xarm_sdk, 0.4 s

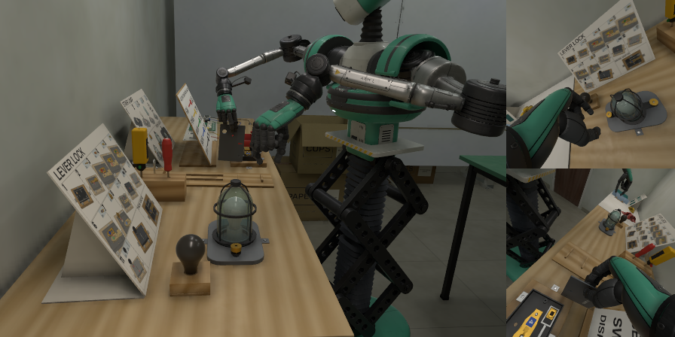R 321 -407 161, -15 3 -99, 26 97 -1, 0, tips 15 40 124, 23 53 125, 7 53 125, -9 40 60, -21 39 53. L 459 258 241, 0 0 -100, -100 0 0, 15, tips 15 -26 125, 15 -68 126, 6 -43 74, -10 -40 66, -21 -39 59. Base. Camera 807 1032 488, -35 -88 -31, -93 36 4
right.set_servo_cartesian([321.3, -406.6, 161.0, -179.2, -9.0, 164.7])
right.set_gripper_position(0)
right.move_thumb(15.5, 39.9, 123.8)
right.move_index(23.3, 52.5, 124.8)
right.move_middle(7.4, 52.7, 124.8)
right.move_ring(-9.5, 39.5, 59.5)
right.move_little(-21.1, 39.3, 53.4)
left.set_servo_cartesian([459.5, 257.9, 240.6, 179.8, 0.2, -90.1])
left.set_gripper_position(136)
left.move_thumb(14.9, -25.6, 124.8)
left.move_index(15.3, -68.4, 125.8)
left.move_middle(6.2, -43.5, 74.1)
left.move_ring(-9.8, -40.5, 66.0)
left.move_little(-21.1, -38.8, 59.5)
base.move(0.0, 0.0, 0.0)

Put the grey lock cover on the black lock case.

right.set_servo_cartesian([321.2, -405.2, 174.8, -178.8, -8.7, 164.7])
right.set_gripper_position(3)
right.move_thumb(17.1, 55.5, 117.8)
right.move_index(21.6, 45.1, 121.6)
right.move_middle(6.0, 45.0, 120.9)
right.move_ring(-10.4, 40.6, 56.5)
right.move_little(-21.0, 40.5, 51.7)
left.set_servo_cartesian([459.4, 258.0, 240.5, 179.8, 0.2, -90.1])
left.move_thumb(14.7, -25.7, 124.8)
left.move_index(14.8, -68.6, 125.7)
left.move_middle(6.2, -43.8, 74.4)
left.move_ring(-9.8, -40.6, 65.8)
left.move_little(-20.8, -39.6, 58.9)
